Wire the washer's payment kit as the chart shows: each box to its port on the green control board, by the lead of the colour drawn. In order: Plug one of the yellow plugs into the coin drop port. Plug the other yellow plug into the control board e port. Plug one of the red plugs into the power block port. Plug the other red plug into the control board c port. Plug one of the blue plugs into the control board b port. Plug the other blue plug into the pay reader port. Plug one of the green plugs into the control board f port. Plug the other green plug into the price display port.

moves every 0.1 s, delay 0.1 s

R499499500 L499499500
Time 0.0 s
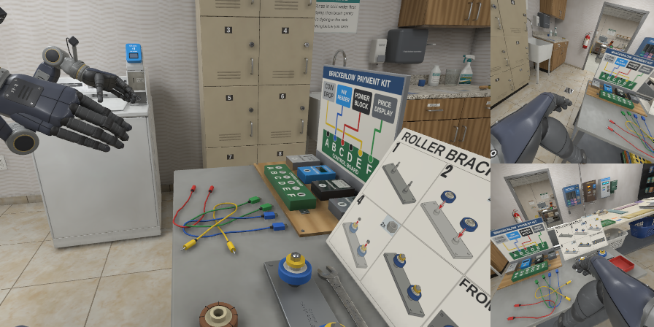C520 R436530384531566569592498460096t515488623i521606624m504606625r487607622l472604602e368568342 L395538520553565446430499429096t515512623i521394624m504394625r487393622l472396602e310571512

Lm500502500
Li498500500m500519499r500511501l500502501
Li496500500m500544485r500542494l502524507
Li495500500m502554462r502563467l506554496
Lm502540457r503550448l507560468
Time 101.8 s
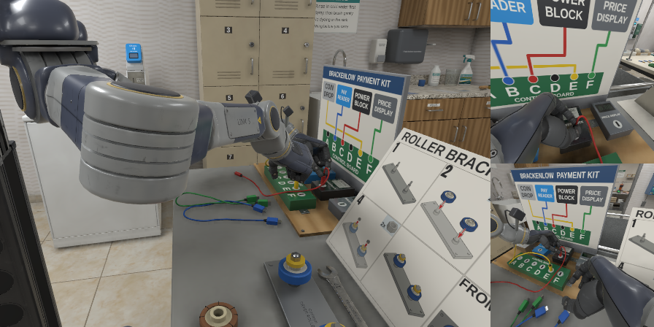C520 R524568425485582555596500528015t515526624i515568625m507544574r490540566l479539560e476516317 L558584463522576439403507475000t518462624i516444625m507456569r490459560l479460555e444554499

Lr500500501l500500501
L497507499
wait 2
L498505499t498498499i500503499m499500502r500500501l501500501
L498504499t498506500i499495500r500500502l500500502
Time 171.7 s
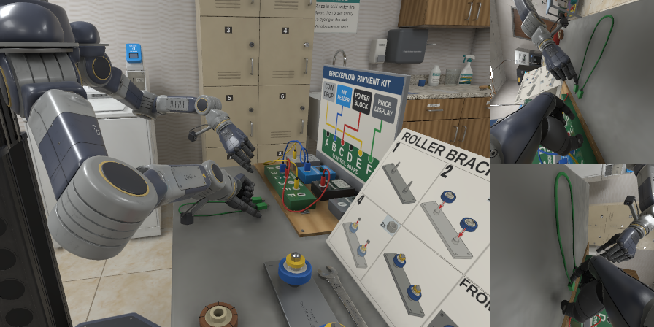C520 R506599438572566520473500596025t515519624i515575626m506543574r490541566l479540559e459540332 L504586483562578507488500599019t515477625i515430625m507456574r490459566l478461560e409550549

R504489509500495501500
R506492513499494502500
R506494513499495501500
R505494511500496501500
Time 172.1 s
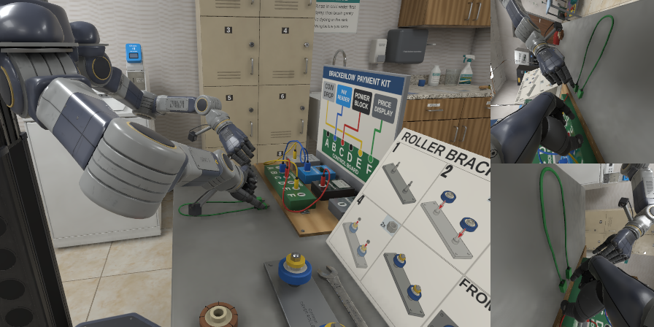C520 R509595443569568525466500594025t515519624i515575626m506543574r490541566l479540559e467530335 L504586483562578507488500599019t515477625i515430625m507456574r490459566l478461560e409550549

R502495506500497500500
R500498502
hold
hold
R498503500502501500500t500504500i500495500
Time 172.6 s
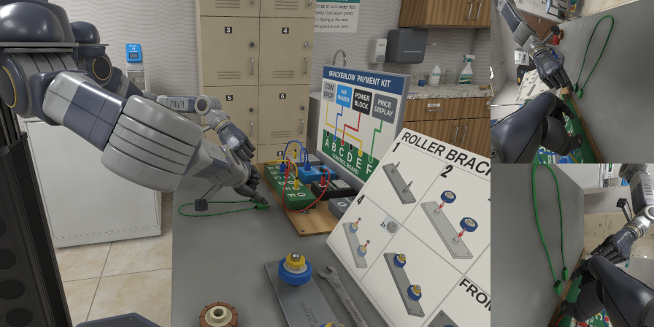C520 R510594445568568527463500593025t515519624i515575626m506543574r490541566l479540559e472524339 L504586483562578507488500599019t515477625i515430625m507456574r490459566l478461560e409550549

R498506501503503500500i501495499
R498508501503504499500t501514498i501486497m500500497r500500498l500500499
R498509501504503498500t500502500i500497500m499500500r500499500l500499500
R498510501503502499500t501509498i501491498m500500498r500500499l500500499
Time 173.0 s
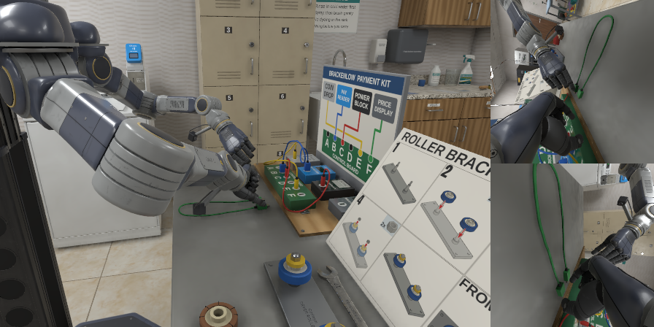C520 R510596446569567527466497594016t515525624i516568624m506543574r490541566l479540559e468532338 L504586483562578507488500599019t515477625i515430625m507456574r490459566l478461560e409550549

R498509501t500495501i499505501m500500502r500500501l500500501
R499508500500501500500l500500501
R500507500
R499504500
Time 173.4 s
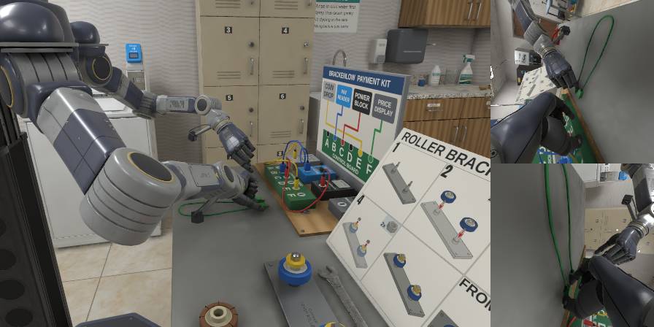C520 R509600446571565527468495595014t515526624i515568625m506543574r490540566l479539559e465540337 L504586483562578507488500599019t515477625i515430625m507456574r490459566l478461560e409550549

R500503499500500500500
hold
Rt504497501
R500502499t504502501i500497500
Rt503503501
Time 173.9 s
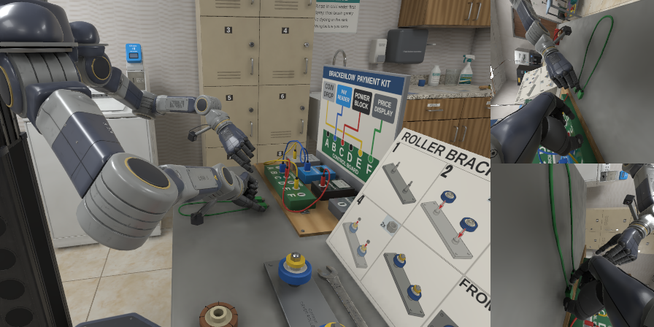C520 R509601446571565527468495595016t512525624i515570625m506543575r490540566l479539560e464541337 L504586483562578507488500599019t515477625i515430625m507456574r490459566l478461560e409550549

Rt503504500i500496500
Rt503505500i500496500
Rt503505500i500495500
Rt503505500i500495500
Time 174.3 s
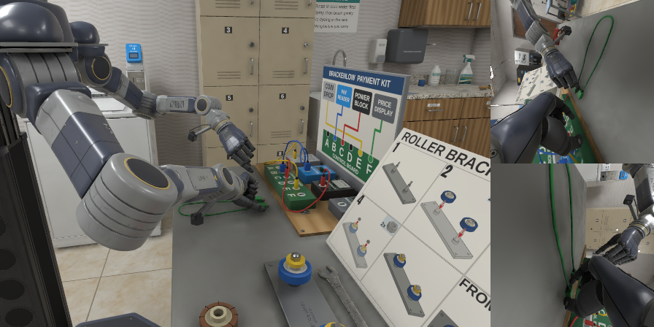C520 R509601446571565527468495595013t512527624i515567625m506543575r490540566l479539560e464541337 L504586483562578507488500599019t515477625i515430625m507456574r490459566l478461560e409550549

Rt503505500i501494500
Rt503506500i501493500
Ri501492500
Rt503501500i501495499
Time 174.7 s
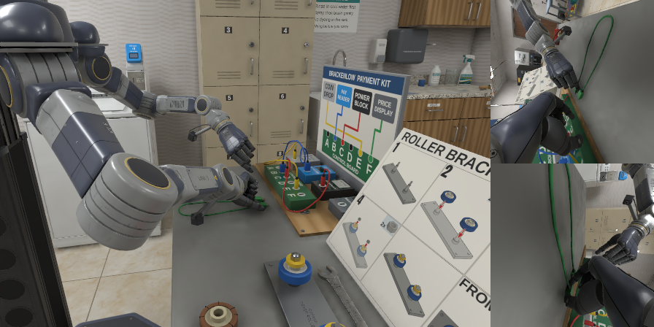C520 R509600446571565528468495595007t512532625i515564626m506543575r490540566l479539560e464541337 L504586483562578507488500599019t515477625i515430625m507456574r490459566l478461560e409550549

Rt503509497i502488496m500500499r500500499l500500499
Rt504518494i503480493m500500497r500500497l501500497
Rt505524491i505475490
Rm500500497r500500497l501501497
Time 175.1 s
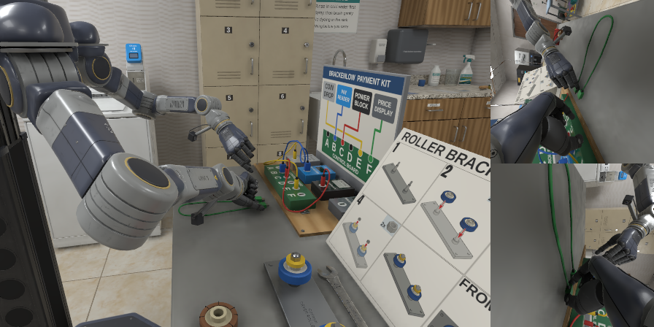C520 R509600446571565528468494595005t513533624i515562626m506544574r491540565l479539558e464541337 L504586483562578507488500599019t515477625i515430625m507456574r490459566l478461560e409550549

Ri502475489m500500497r499500497l500500498
Ri495478490m500500497l500500498
Rm500500497r500500497l500500498
hold
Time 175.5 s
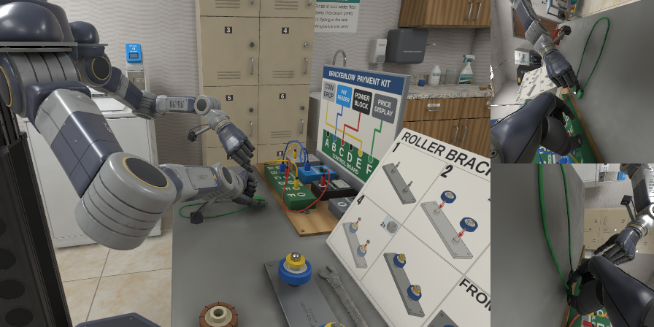C520 R509600446571565528468494595003t508533624i517559625m506544569r490540561l479539555e464541337 L504586483562578507488500599019t515477625i515430625m507456574r490459566l478461560e409550549

R501502499t507524492m500500497r500501497l500501498
R502500499t505525491m500500497l500501498
R503497497
R503494495t504524491i504477490m500500497r500501498l500501499 L500500498
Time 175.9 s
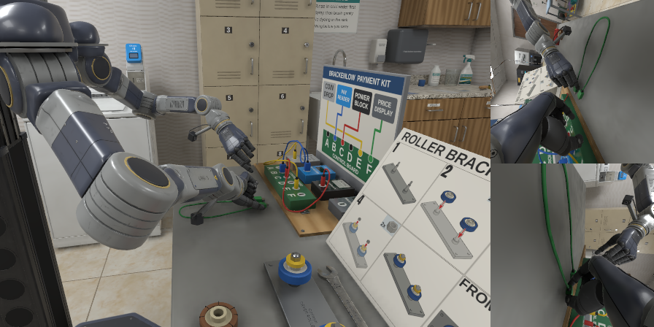C520 R509600446571565528468494595004t510532624i516559625m506544566r490541558l478540553e464541337 L504586483562578507488500599019t515477625i515430625m507456574r490459566l478461560e409550549

R503490493500500501500t504521493i503480492m500501498l500501499 L500500494
R505489489499500502500t503514496i502487495m500501498r500501499l500501499 L499501491
R507490484499500503500t504511498i502489497m500501499r499501499 L500502487
R508491480499500504500t504512497 L501503483500501499500
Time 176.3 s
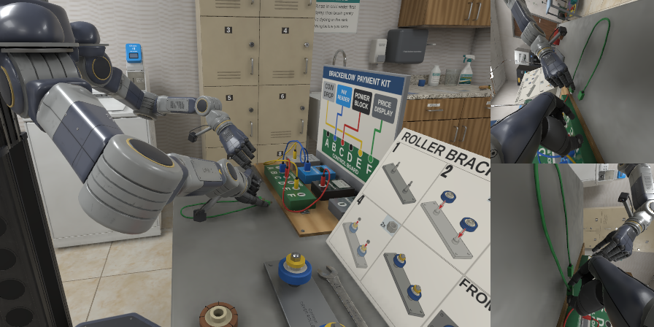C520 R512597443570566527468495595004t507532624i516559625m506545563r490542556l478542551e466533336 L504586481562578507488500599019t515477625i515430625m507456574r490459566l478461560e410550548

R509492477499500505500 L502503482
R509492477498500505500r500501500 L501503481500500499500
R508492478498500504500 L501504480500500498500
R506493482499500504500 L501505479500500497500
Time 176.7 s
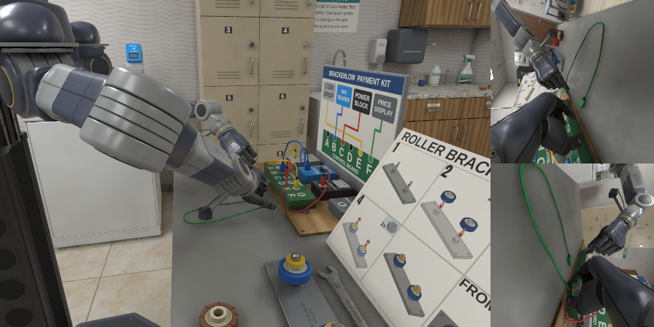C520 R515594433565572526469494595005t507532624i517560626m506545563r490543556l478542551e470513335 L505588473562578507489500599019t515477625i515430625m507456574r490459566l478461560e414552545

R504495487 L501507478501500496500
R503497491499500502500 L501508477501500495500
R502498495 L501508478501500494500
L500508481501500494500
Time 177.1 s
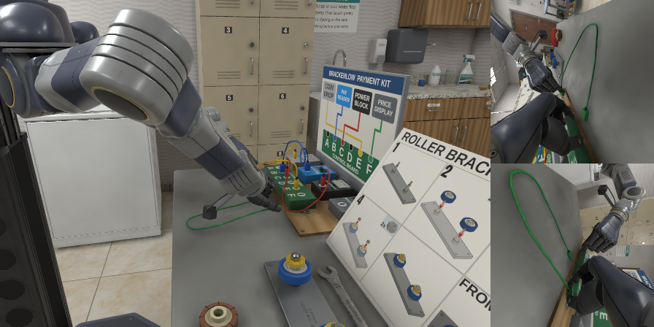C520 R517592427561575525469494595005t507532624i517560626m506545563r490543556l478542551e472502338 L506591463567574508489500599019t515477625i515430625m507456574r490459566l478461560e417557540

L499507486500500495500
L499504491500500497500
L499502495500500498500
hold
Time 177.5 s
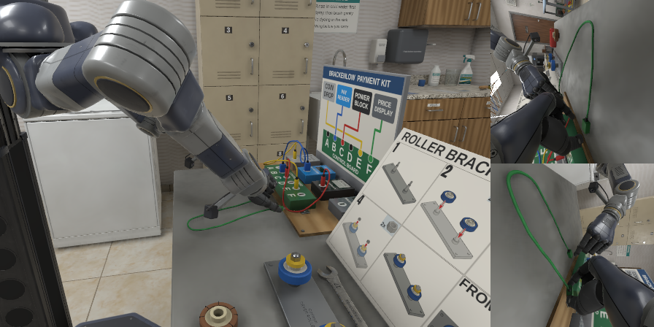C520 R518592426561575525469494595005t507532624i517560626m506545563r490543556l478542551e472501338 L507594457571569508489500599019t515477625i515430625m507456574r490459566l478461560e417563535

L499500500
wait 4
L499499501
hold
hold
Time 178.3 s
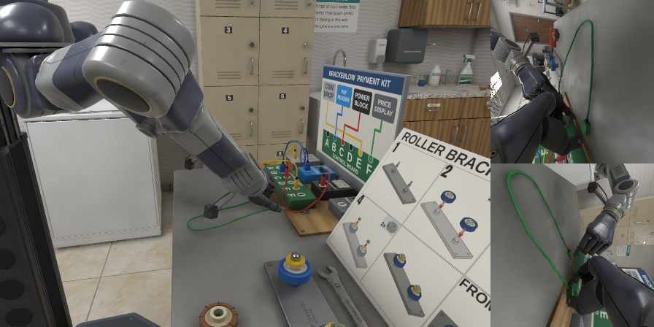C520 R518592427561575525469494595005t507532624i517560626m506545563r490543556l478542551e472501338 L507594456572569508489500599019t515477625i515430625m507456574r490459566l478461560e417563535

L499500500
L499501500500497499500
L500502500499493499500
L500503500499491498500
L500504500499490497500
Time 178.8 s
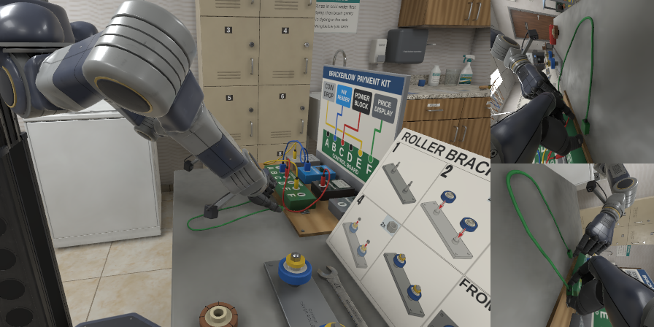C520 R518592427561575525469494595005t507532624i517560626m506545563r490543556l478542551e472501338 L507594457572568511484501599019t515477625i515430625m507456574r490459566l478461560e415566532

L500504500499489497500
L500504500499488497500
L500504499499489497500
L500505499499490498500
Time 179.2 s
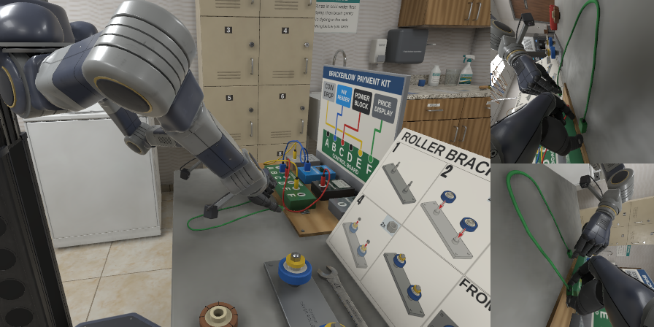C520 R518592427561575525469494595005t507532624i517560626m506545563r490543556l478542551e472501338 L508596457572566522468503595019t515477625i515430625m507456574r490459566l478461560e408576522

L500506500500492498500
L500508500500495499500
L499508501500497499500
L499507500
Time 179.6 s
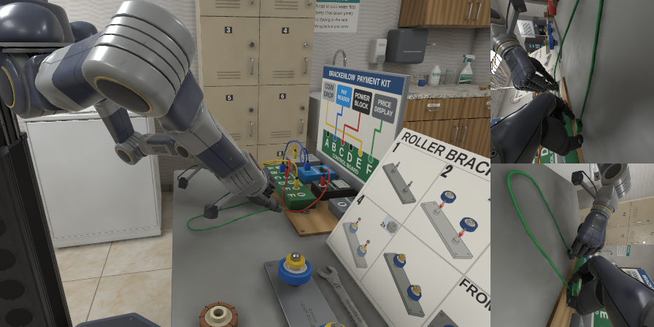C520 R518592426561575525469494595005t507532624i517560626m506545563r490543556l478542551e472501338 L508599457570564530457505590019t515477625i515430625m507456574r490459566l478461560e404581514

L498505500
Lt502499500
R499500500
L500502501t505500500
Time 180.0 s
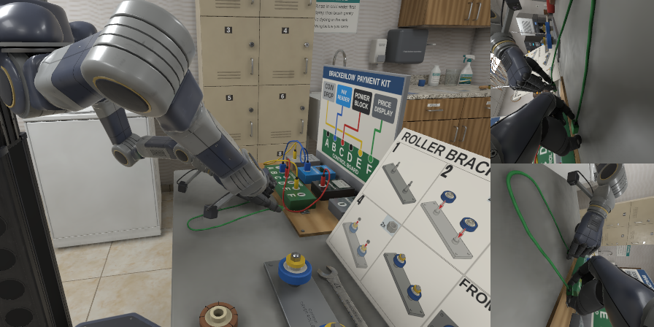C520 R518592426561575525469494595005t507532624i517560626m506545563r490543556l478542551e472501338 L508601457571564531456505590018t512476624i515430625m507456574r490459566l478461560e402582512

Lt504495500i500504500
Li500505500
Lt503494500i500505500
Lt503494500i500506500
Lt503494500i500506500
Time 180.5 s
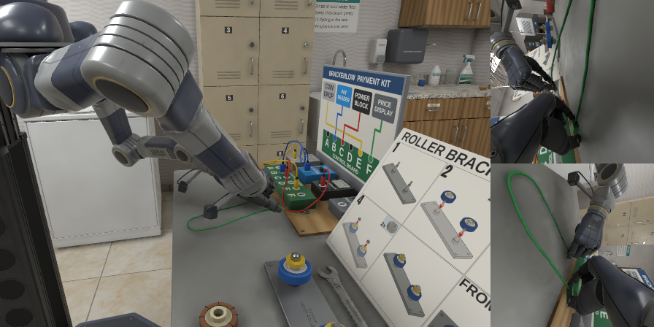C520 R518592426561575525469494595005t507532624i517560626m506545563r490543556l478542551e472501338 L508601457571564531456505590014t512474624i515433626m507456574r490459566l478461560e402582512

Lt503494500i501507500
Lt503494500i501508500
Lt503494500i501509499
Lt503498499i501506498
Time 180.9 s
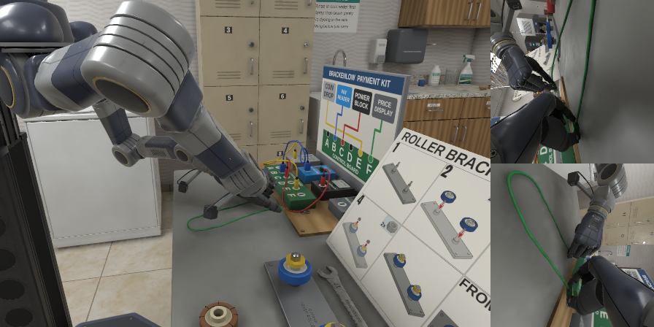C520 R518592426561575525469494595005t507532624i517560626m506545563r490543556l478542551e472501338 L508601457571564531456505590008t512469625i515437627m507456574r490459566l478461560e402582512

Lt503489496i502514495m500500499r500500499l500500499
Lt504481494i504522492m500500497r500500497l501500497
Lt505476491i505526489
Lt504477492m500500497r500500497l501499497
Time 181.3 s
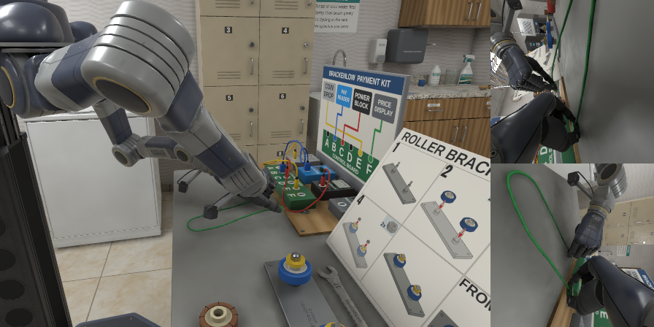C520 R518592426561575525469494595005t507532624i517560626m506545563r490543556l478542551e472501338 L508601457571564530456506590005t513467624i515438626m507456573r490459565l479461559e402582512

Lm500500497r500500497l501499497
Lm500500497
Lm500500497r500500497l500500498
hold
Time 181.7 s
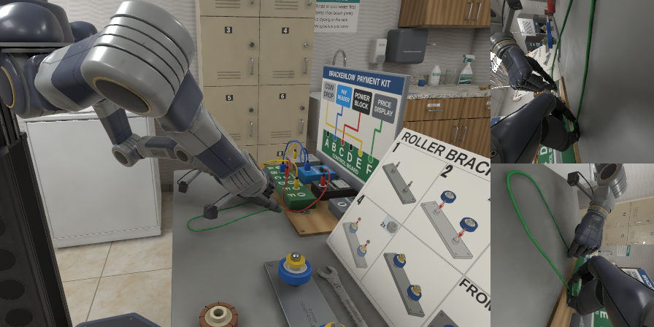C520 R518592426561575525469494595005t507532624i517560626m506545563r490543556l478542551e472501338 L508601457571564530456506590004t513467624i515439626m507456569r490459561l479460555e402582512

Lm500500497r500499497l500500498
L499501502
L499498503m500500497r500499498l500499498
R499499501500502500500 L499495505500500501500
R498498501500504501500 L500490505499500502500t504481493i504522492m500500497r499499499l500499499
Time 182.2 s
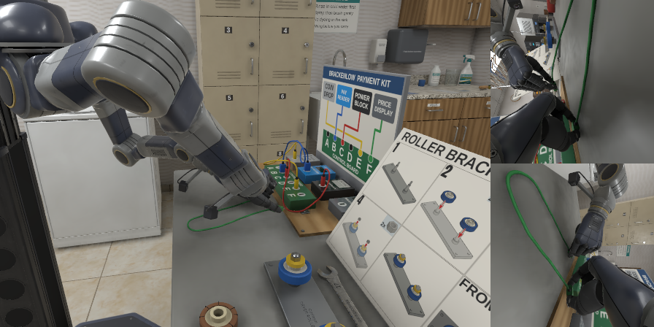C520 R518592426561575524469494595005t507532624i517560626m506545563r490543556l478542551e472501338 L508600457570564531456505590005t513467624i515439626m507456565r490458557l479460552e402582512

R497496501499508502500 L499486507498500504500t503487496i503515495m500499498r499499499l500499499
R497493502498513503500 L498484508497499506500t502489497i502513496
R496491503498518504500 L497483510497499509500r500499499e519486518
R495490503498521505500 L497483510496499511500
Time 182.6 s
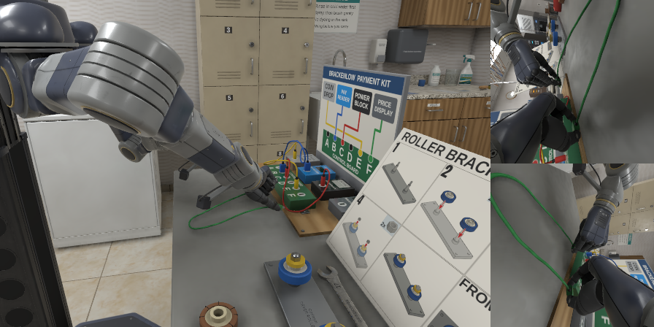C520 R517590427561578514484495599005t507532624i517560626m506545563r490543556l478542551e469506334 L508595460565570529455505589006t513468624i516439626m507455563r490457556l478458551e406579516

R496489502498523506500t504513497i502487496 L497483512495498512500t502487496
R497488501498525507500 L496484511495498512500t502488496i502512496
R497487501498525508500 L496484510495497513500
R497488502499523508500t504515495i501486494 L497484510495496513500t502488497
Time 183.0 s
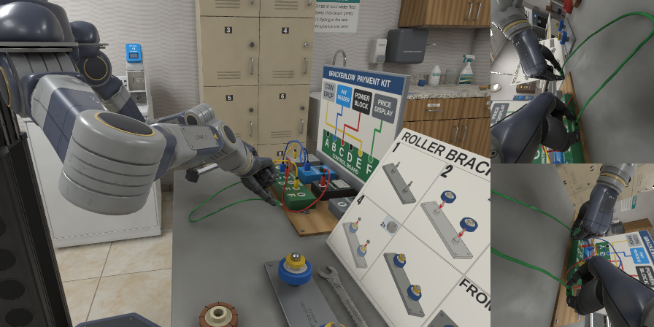C520 R516585426553584491520497598005t507532624i518559626m506545563r490543556l478542551e464526331 L506588465551582525452502588006t513468624i516439626m507455563r490457556l478458551e415573523

R498488502501520510500t504517494i501484493 L498484507493492513500
R498487501504518512500t504515496i501486495 L499484505492488513500
R499487500506515513500t505511498i500490497 L499485503491484513500
R499487500508513514500t506511498 L499486502490481513500
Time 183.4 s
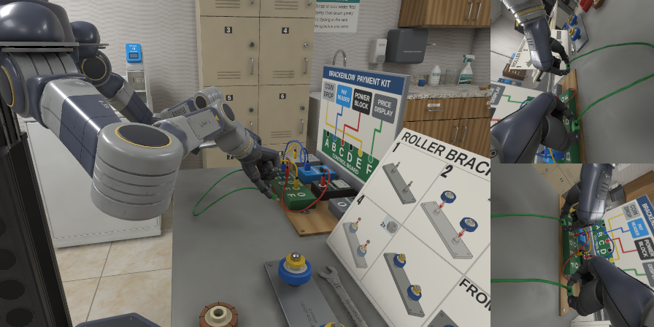C520 R514580427534592482548499588004t505533623i518559625m506545563r490543556l478542551e468531336 L505582468529593522440500580006t513468625i516440626m507455563r490457556l478458551e423567525

R499487500509513515500 L499487501488480512500
R499487500510513515500i501489496e500498499 L499487501487479511500
R499487499510512514500 L499487502486479510500
R499487499511512513500 L499487503486480508500
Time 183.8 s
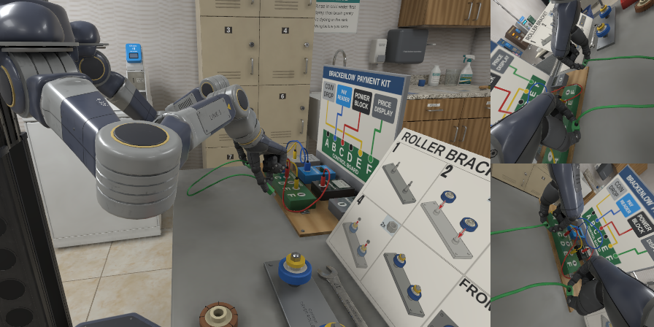C520 R513575427510599491564500576005t507532624i516559626m506545563r490543556l478542551e468530336 L504576467506599509418500558006t513468625i516440626m507455563r490457556l478458551e429564522

R498488499512513512500 L498487503485480507500e501501499
R498488498513513512500 L497487503484479506500
R498488498513512512500 L497487503484479505500
R498489498514512511500 L496488503484480504500
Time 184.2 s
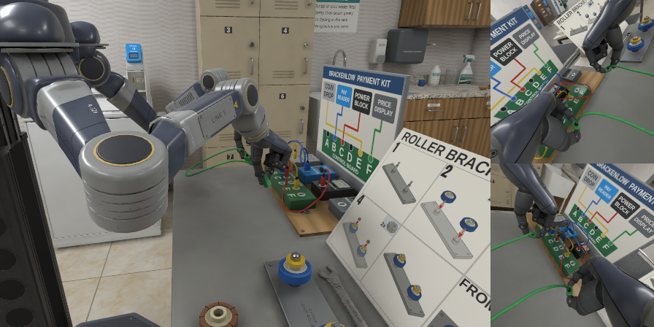C520 R512570427492599510578500563005t507532624i516559625m506545563r490543556l478542551e465533334 L503571468496599486404501529006t513468625i516440626m507455563r490457556l478458551e429565521

R497489498514513510500e487512494 L496488503483480503500
R497489498514513509500e486512493 L495488503483480501500
R497490499513511508500e487513495 L495490502486482500500
R497492499512509506500e488513497 L496492502488485500500
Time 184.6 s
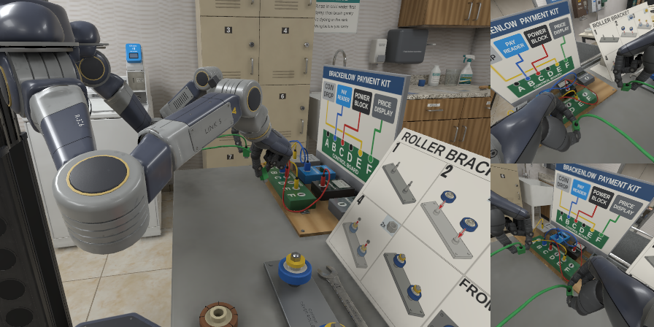C520 R511565427482592534588500547005t507532624i516559625m506545563r490543556l478542551e459538332 L502566468501592461400500499006t513468625i516440626m507455563r490457556l478458551e425570518

R498494499508506504500 L497494502491489499500
R498496500505504502500 L497496501494493499500
R498498500503502501500
hold
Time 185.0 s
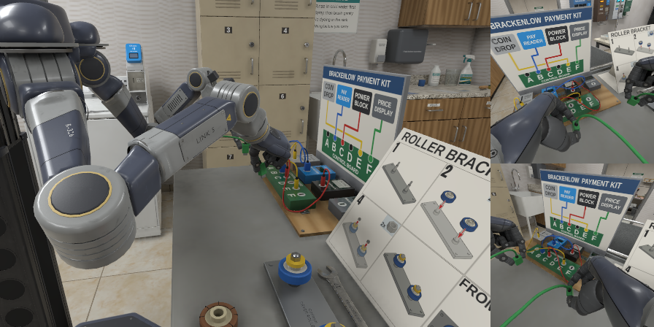C520 R511563427481587546592500539005t507532624i516559625m506545563r490543556l478542551e455543330 L501563468508587451401500485006t513468625i516440626m507455563r490457556l478458551e421574516

hold
hold
hold
R499499501
